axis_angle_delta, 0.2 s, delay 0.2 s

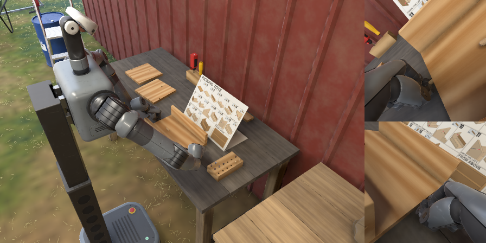R 519 -85 775, -10 21 -97, 88 47 1, 0, tips 35 63 101, 25 44 64, 6 40 64, -13 37 60. L 478 322 775, 0 7 -100, -99 -13 -1, 0, tips 34 -64 103, 25 -45 63, 6 -40 65, -13 -37 59. Base. Camera -116 -1048 2048, 38 65 -66, 86 -51 -1

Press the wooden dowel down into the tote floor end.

right position: -0.2 1.6 0.0; rotation: 0.41 0.21 0.89 0.4; thumb: 0.2 0.4 -0.2; index: 0.0 0.0 0.0; middle: 0.0 0.0 0.0; ring: 0.0 -0.1 0.0
left position: 0.2 -1.6 -0.1; rotation: -0.46 0.13 -0.88 0.5; thumb: 0.4 -0.2 -0.2; index: 0.0 0.0 0.0; middle: 0.0 0.0 0.0; ring: 0.0 0.0 0.1
